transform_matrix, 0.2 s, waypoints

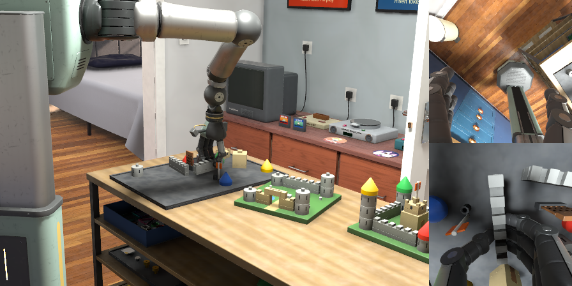R 458 -438 53, 4 4 -100, 65 76 5, 11, tips 0 -15 145, 23 13 147, 0 13 147, -23 12 147. L 500 252 424, 0 0 -100, 0 -100 0, 126, tips 0 76 145, 23 -74 147, 0 -74 147, -23 -74 147. Base. Camera -1348 -641 613, 96 10 -26, 11 -99 1
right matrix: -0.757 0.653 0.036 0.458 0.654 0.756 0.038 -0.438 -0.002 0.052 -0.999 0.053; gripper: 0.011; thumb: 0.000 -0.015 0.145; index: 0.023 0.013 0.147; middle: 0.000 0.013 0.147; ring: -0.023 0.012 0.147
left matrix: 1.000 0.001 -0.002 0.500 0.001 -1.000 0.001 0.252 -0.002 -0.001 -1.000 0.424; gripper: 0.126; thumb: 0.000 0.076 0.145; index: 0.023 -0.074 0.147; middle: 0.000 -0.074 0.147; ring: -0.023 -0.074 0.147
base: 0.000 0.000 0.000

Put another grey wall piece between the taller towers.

right matrix: -0.759 0.650 0.036 0.453 0.651 0.758 0.039 -0.445 -0.002 0.053 -0.999 0.088; gripper: 0.000; thumb: 0.000 0.010 0.132; index: 0.023 -0.002 0.141; middle: 0.000 0.001 0.141; ring: -0.023 -0.001 0.141
left matrix: 1.000 0.001 -0.001 0.499 0.001 -1.000 0.000 0.253 -0.001 0.000 -1.000 0.424
